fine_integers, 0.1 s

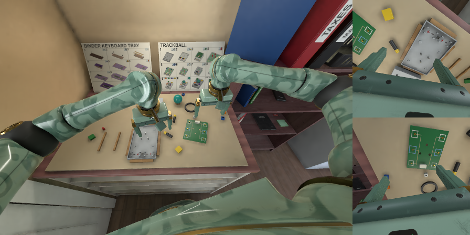R 432 -257 114, 1 1 -100, 17 99 1, 110. L 414 -9 109, 0 0 -100, -2 100 0, 110. Base. Head -16 51. Camera 143 -21 509, 60 -17 -78, -27 -96 0
43203,-25712,11414,2691,31178,96,11000,41395,-924,10925,-282,31407,32,11000,0,0,0,-2770,8931

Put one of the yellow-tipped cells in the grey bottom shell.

43152,-25801,11360,2692,31206,73,11000,41340,-924,10872,-282,31431,51,11000,2,0,0,-2770,8931
